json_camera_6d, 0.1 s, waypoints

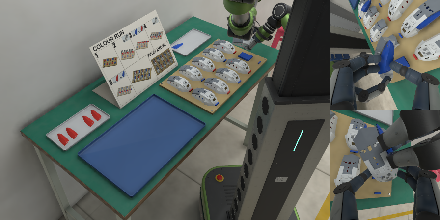R 425 -345 1673, -30 13 94, 48 -83 27, 52, tips 0 -36 145, 12 34 146, -12 33 146. L 391 -376 1672, -18 98 9, -15 -12 98, 18, tips 0 18 129, 12 -16 131, -12 -17 130. Base. Camera 1050, 0 -71 -70
{"right": {"position": [0.425, -0.345, 1.673], "rotation": [-0.824, -0.536, -0.186, 0.481, -0.834, 0.270], "gripper": 0.052, "thumb": [0.000, -0.036, 0.145], "index": [0.012, 0.034, 0.146], "middle": [-0.012, 0.033, 0.146]}, "left": {"position": [0.391, -0.376, 1.672], "rotation": [-0.972, -0.160, -0.170, -0.152, -0.120, 0.981], "gripper": 0.018, "thumb": [0.000, 0.018, 0.129], "index": [0.012, -0.016, 0.131], "middle": [-0.012, -0.017, 0.130]}, "base": [0.000, 0.000, 0.000]}

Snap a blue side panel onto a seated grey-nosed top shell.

{"right": {"position": [0.425, -0.344, 1.672], "rotation": [-0.824, -0.535, -0.185, 0.481, -0.834, 0.270], "gripper": 0.038, "thumb": [0.000, -0.014, 0.140], "index": [0.012, 0.017, 0.142], "middle": [-0.012, 0.017, 0.143]}, "left": {"position": [0.391, -0.375, 1.672], "rotation": [-0.973, -0.154, -0.172, -0.155, -0.119, 0.981], "gripper": 0.017, "thumb": [0.000, 0.018, 0.129], "index": [0.012, -0.015, 0.130], "middle": [-0.012, -0.017, 0.130]}, "base": [0.000, 0.000, 0.000]}
